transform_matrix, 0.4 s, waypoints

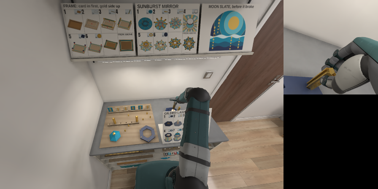R 713 -185 935, 7 6 -100, 91 -40 4, 4, tips 16 37 123, 24 57 125, 6 56 125. Base. Camera 23 174 1706, 74 1 -68, 1 -100 0
matrix: 0.398 0.914 0.073 0.713 0.913 -0.403 0.064 -0.185 0.088 0.041 -0.995 0.935; gripper: 0.004; thumb: 0.016 0.037 0.123; index: 0.024 0.057 0.125; middle: 0.006 0.056 0.125
base: 0.000 0.000 0.000

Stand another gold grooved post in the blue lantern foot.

matrix: 0.400 0.914 0.072 0.713 0.913 -0.404 0.062 -0.185 0.086 0.041 -0.995 0.923; gripper: 0.000; thumb: 0.016 0.039 0.124; index: 0.023 0.056 0.125; middle: 0.007 0.055 0.124
